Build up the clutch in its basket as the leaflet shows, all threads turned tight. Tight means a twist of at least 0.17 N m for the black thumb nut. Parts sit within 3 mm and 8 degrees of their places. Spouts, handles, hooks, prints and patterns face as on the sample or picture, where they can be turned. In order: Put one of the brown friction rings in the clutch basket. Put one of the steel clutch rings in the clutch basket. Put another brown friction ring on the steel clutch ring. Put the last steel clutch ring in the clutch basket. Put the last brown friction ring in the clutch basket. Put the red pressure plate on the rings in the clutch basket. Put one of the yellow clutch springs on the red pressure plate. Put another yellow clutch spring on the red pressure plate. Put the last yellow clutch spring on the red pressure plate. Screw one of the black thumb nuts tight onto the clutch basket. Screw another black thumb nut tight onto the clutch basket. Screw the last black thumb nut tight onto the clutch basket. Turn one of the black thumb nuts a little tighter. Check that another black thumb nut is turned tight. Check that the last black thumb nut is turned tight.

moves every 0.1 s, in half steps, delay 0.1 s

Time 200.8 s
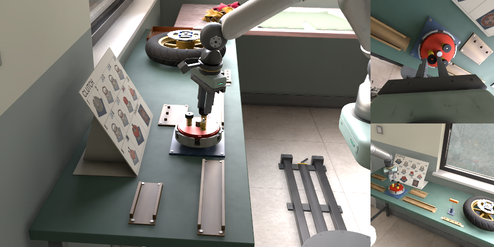C527 R515645562493599510438488577024e600546561

R496502503492414485500
R496504503490414487500
R498506502490414487500
R498506502489414489500
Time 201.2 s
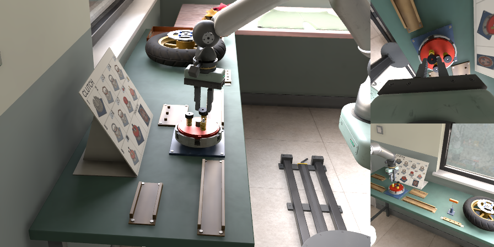C527 R514645562501600502403500523024e595547570

R498506500487414492500
R498506500485412494500e482514531
R498508500483414494500
R498508500481420496500
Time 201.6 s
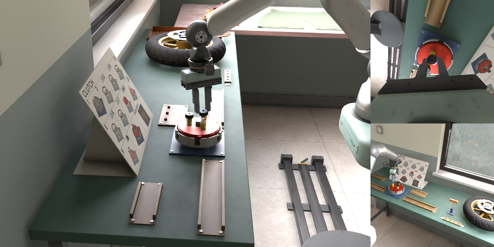C527 R514646562508600496410505457024e590550578

R498508502484428498500
R500506500488448500500
R500506500492468499500
R500502500496484501500
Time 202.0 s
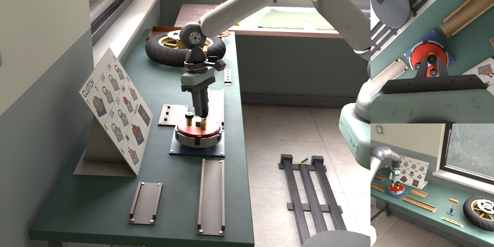C527 R514648563514598490444499417024e587553584

hold
R500500500
hold
hold
hold
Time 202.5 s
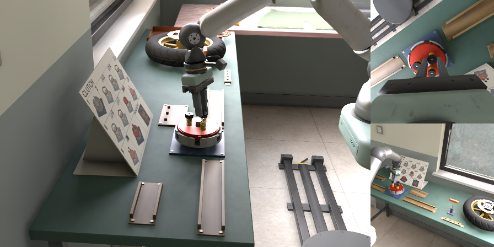C527 R514648563514598489450498413024e586554585

R500506502
R502512502
R502516502500500498500
R500514500500502498500
R500508500500518500500
